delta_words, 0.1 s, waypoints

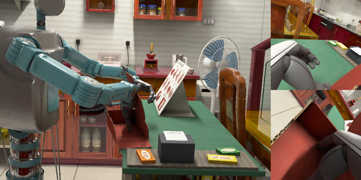R -9 495 1708, 19 98 3, -5 -2 100, 96, tips 16 -14 123, 20 107 124, 4 109 125. L 49 379 1775, -12 53 -84, -99 0 15, 47, tips 18 -14 122, 21 -76 126, 4 -76 125. Base. Camera 510, 1 19 98, 100 -4 0

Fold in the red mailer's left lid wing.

R down 14 near 4 tipnear 1 cw 1 tipleft 1 close 6t506515504i502499501m498487503 L left 2 down 4 near 3 ccw 1 open 4t500504500i500500500m500500500 B500500500
